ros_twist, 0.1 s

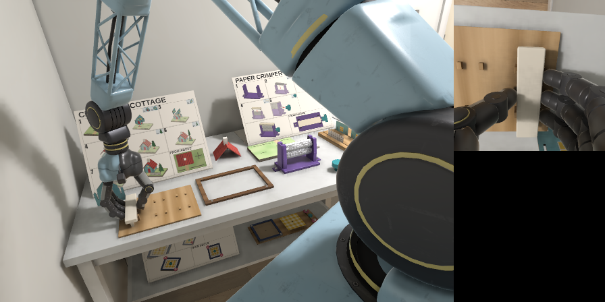R 739 69 41, 2 5 -100, 41 91 6, 29, tips 0 -28 176, 30 25 179, 0 25 178, -30 25 179. Camera 26 262 513, 70 -56 -44, -66 -74 -10

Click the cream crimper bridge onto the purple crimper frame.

twist: {linear: {x: 0.000, y: -0.001, z: 0.000}, angular: {x: 0.00, y: 0.00, z: 0.00}}
gripper: {position: 0.012}
thumb: {thumb_x: 0.000, thumb_y: 0.120, thumb_z: -0.049}
index: {index_x: 0.000, index_y: -0.074, index_z: -0.020}
middle: {middle_x: 0.000, middle_y: -0.062, middle_z: -0.026}
ring: {ring_x: 0.000, ring_y: -0.064, ring_z: -0.020}
